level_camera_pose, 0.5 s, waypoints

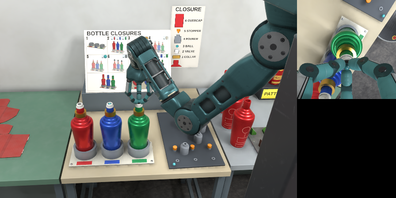R -23 575 893, 0 100 0, 3 0 -100, 8, tips 0 -11 152, 11 6 152, -11 6 152. Base. Camera 839, 1 54 84, 100 -2 0
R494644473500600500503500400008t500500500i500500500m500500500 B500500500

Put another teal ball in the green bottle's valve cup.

R494644473500600500503500400021t500490500i507504500m493505500
